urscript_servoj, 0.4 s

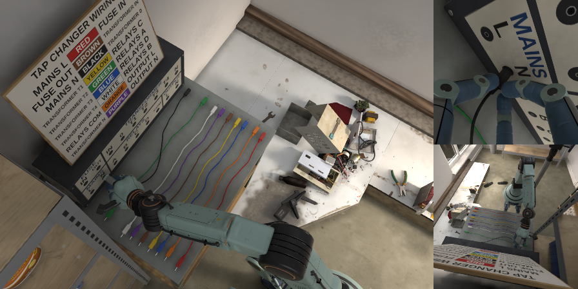R joints -11 12 93 -60 19 119, 694 64 70, 78 -11 -62, 28 -82 50, 9, tips 0 -17 145, 3 2 140, -15 6 145. Torso joints 20. Base. Camera 298 244 1246, 16 -36 -92, -84 -54 7
servoj([-0.2001, 0.2153, 1.6230, -1.0530, 0.3378, 2.0800])
rq_move(240)
set_thumb([0.000, -0.017, 0.145])
set_index([0.003, 0.002, 0.140])
set_middle([-0.015, 0.006, 0.145])
set_torso([0.020])
set_base([0.000, 0.000, 0.0000])

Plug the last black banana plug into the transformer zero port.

servoj([-0.1826, 0.0918, 1.7159, -0.9814, 0.4023, 2.0750])
rq_move(217)
set_thumb([0.000, -0.019, 0.146])
set_index([0.016, 0.009, 0.145])
set_middle([-0.017, 0.009, 0.146])
